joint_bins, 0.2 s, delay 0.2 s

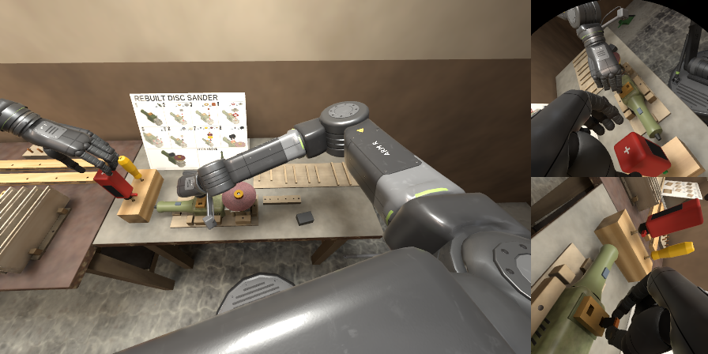R joints 79 15 -103 103 34 -52 29, 435 89 111, 40 -12 -91, 30 96 0, 1, tips 15 35 124, 16 58 126, 6 44 69, -10 41 61, -21 40 55. L joints 73 45 -52 62 105 -108 -89, 494 319 250, 0 0 -100, 35 94 0, 62, tips 15 -8 124, 21 -85 125, 4 -86 125, -12 -86 122, -28 -88 109. Torso joints 357. Base. Head -17 53. Camera 66 -20 639, 56 -18 -81, -30 -95 0

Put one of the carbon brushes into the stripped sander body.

127 128 128 127 127 129 128 0 128 128 128 128 128 128 128 128 128 128 128 128 128 128 128 128 128 128 128 128 128 128 166 128 128 128 128 128 128 128 128 128 128 128 128 128 128 128 128 128 128 128 128 128
